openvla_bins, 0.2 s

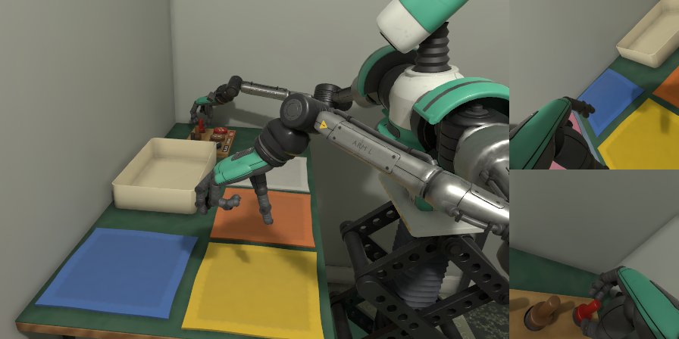R -209 -183 1498, -23 81 55, -81 -47 35, 36, tips 15 22 125, 23 72 125, 6 72 125, -10 40 66, -22 39 60. L -32 73 672, -5 90 43, 96 16 -22, 96, tips 15 11 124, 23 -104 125, 6 -104 126, -10 -40 77, -22 -38 78. Base. Camera 557, 4 -90 -44

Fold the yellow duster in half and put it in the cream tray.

128 128 128 128 128 128 94 128 128 128 128 128 128 128 128 128 128 128 128 128 128 128 128 128 128 128 128 128 255 128 128 128 128 128 128 128 128 128 128 128 127 127 127 125 128 128 128
